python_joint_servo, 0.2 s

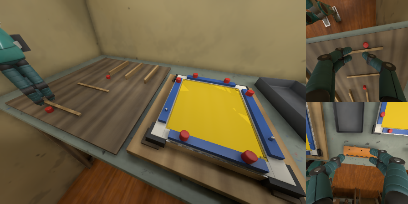R joints 87 108 -82 120 -76 79 -61, 334 -428 204, 0 0 -100, 1 -100 0, 60, tips 0 -39 145, 12 38 146, -12 38 146. L joints 53 91 -59 123 86 -73 -65, 342 353 80, 0 -2 -100, 38 93 -2, 24, tips 0 21 146, 12 -20 146, -12 -20 147. Torso joints 483. Base. Head 12 41. Camera 190 17 246, 74 15 -66, 20 -98 0
right.servo_j([1.522, 1.893, -1.434, 2.088, -1.332, 1.381, -1.069])
right.gripper.move(0.060)
right.move_thumb(0.000, -0.039, 0.145)
right.move_index(0.012, 0.038, 0.146)
right.move_middle(-0.012, 0.038, 0.146)
left.servo_j([0.923, 1.581, -1.031, 2.149, 1.496, -1.266, -1.138])
left.gripper.move(0.024)
left.move_thumb(0.000, 0.021, 0.146)
left.move_index(0.012, -0.020, 0.146)
left.move_middle(-0.012, -0.020, 0.147)
torso.move(0.483)
base.move(0.000, 0.000, 0.000)
head.move(0.201, 0.722)

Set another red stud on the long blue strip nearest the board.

right.servo_j([1.521, 1.892, -1.435, 2.088, -1.333, 1.382, -1.069])
right.move_index(0.012, 0.038, 0.147)
right.move_middle(-0.012, 0.038, 0.147)
left.servo_j([0.874, 1.601, -1.045, 2.084, 1.489, -1.213, -1.206])
left.gripper.move(0.025)
left.move_thumb(0.000, 0.022, 0.146)
left.move_index(0.012, -0.021, 0.146)
head.move(0.201, 0.721)
